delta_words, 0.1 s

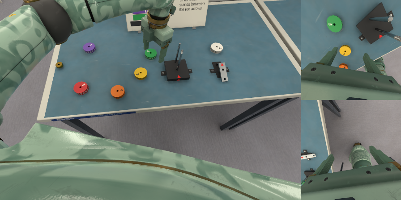R 472 356 118, 0 100 0, 35 0 -94, 110. L 13 429 414, -8 99 -8, 65 -1 -76, 80. Base. Head 12 64. Camera 543, 0 90 43, 100 0 0

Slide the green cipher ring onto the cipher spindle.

R right 0 L right 3 down 8 away 17 tipaway 8 ccw 16 tipright 7 B500500500
